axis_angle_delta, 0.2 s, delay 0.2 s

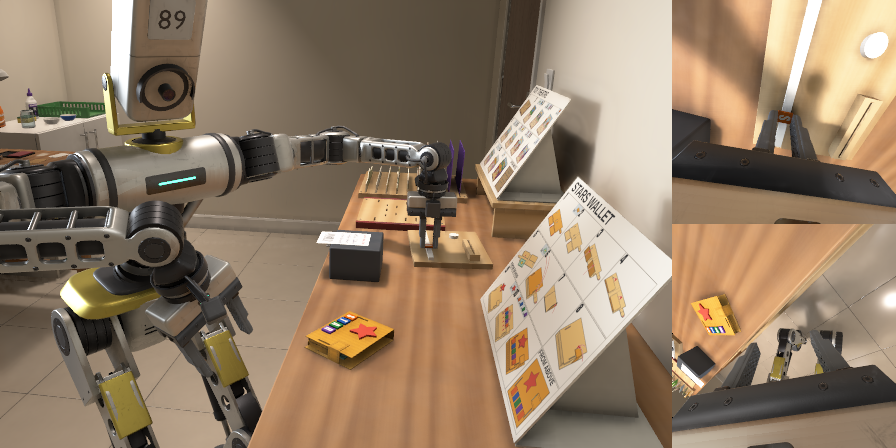R 412 -114 96, -4 42 -91, 7 -90 -42, 70. L 279 555 38, 0 0 -100, 75 66 1, 19. Base. Camera 990 -481 505, -67 67 -32, 71 71 1

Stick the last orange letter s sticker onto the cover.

right position: 0.0 0.0 0.0
left position: 2.1 -8.2 2.8; rotation: -0.02 0.03 -1.00 6.5; gripper: 1.0
base: 0.0 0.0 0.0
